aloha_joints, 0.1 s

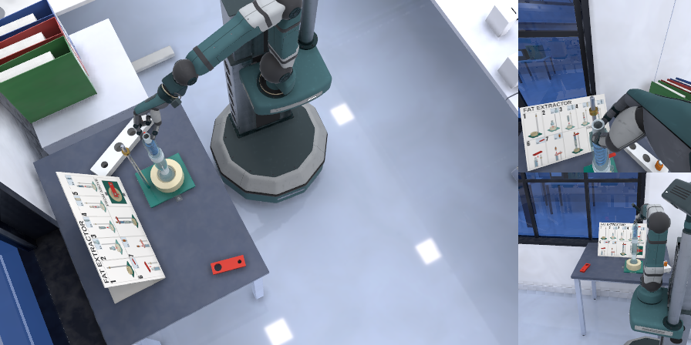R joints 77 -11 115 22 56, 207 -489 398, 58 -33 -74, -48 -88 1, 8, tips 15 31 124, 15 62 125, 7 45 63. Torso joints 489. Base. Camera 967 -401 1959, -31 11 -94, 37 93 -1
[1.349, -0.195, 2.015, 0.377, 0.976, 0.08, 0.015, 0.031, 0.124, 0.015, 0.062, 0.125, 0.007, 0.045, 0.063, 0.489, 0.000, 0.000, 0.000]

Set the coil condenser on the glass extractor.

[1.349, -0.196, 2.025, 0.366, 0.978, 0.00, 0.016, 0.046, 0.120, 0.018, 0.047, 0.120, 0.006, 0.045, 0.063, 0.489, 0.000, 0.000, 0.000]
